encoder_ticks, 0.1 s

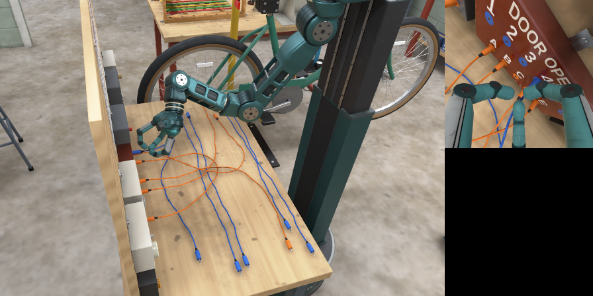R joints 16 26 95 49 -102 61, 623 -33 133, 66 7 -75, 25 -96 14, 16, tips 0 -16 136, 14 8 136, -14 8 137. Torso joints 726. Base. Camera 796 858 938, -33 -67 -66, -91 41 5
2228,2346,3129,2603,883,2739,16,0,-16,136,14,8,136,-14,8,137,726,0,0,2048

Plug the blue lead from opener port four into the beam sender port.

2196,2335,3151,2631,896,2835,17,0,-17,136,13,8,137,-15,8,137,726,0,0,2048
